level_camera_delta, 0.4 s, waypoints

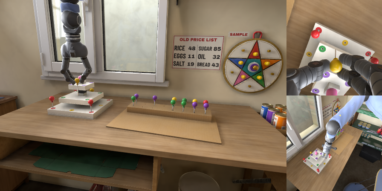R -308 160 851, -4 98 19, -98 -1 -17, 13, tips 0 -19 176, 15 18 178, -15 16 178. Base. Camera 1196, 1 26 96, 100 -2 0

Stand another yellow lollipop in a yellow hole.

R464562502500512501488t500508497i500493498m500494498 B500500500
